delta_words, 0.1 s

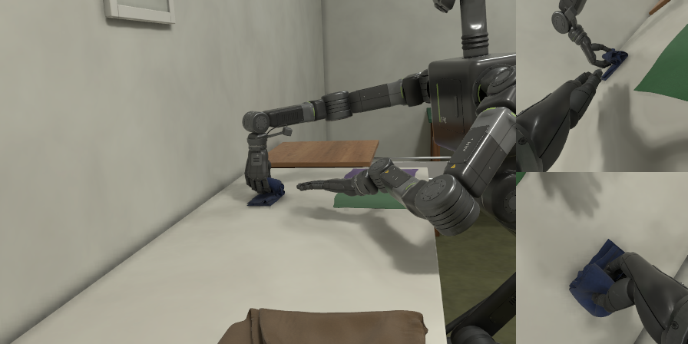R 5 406 1638, 17 80 58, -23 60 -76, 16, tips 15 30 125, 21 60 126, 4 60 125, -13 55 121, -28 56 109. L 169 431 1401, -42 87 24, 64 48 -60, 30, tips 55 -104 74, 26 -144 97, 4 -153 102, -18 -145 97, -40 -123 85. Base. Camera 1227, -1 21 98, 100 7 0

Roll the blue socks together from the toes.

R up 1 near 2 open 13t500492500i500511500m500512500r500512500l499512501 L right 0t500500500i500500500m500500500r500500500l500500500 B500500500
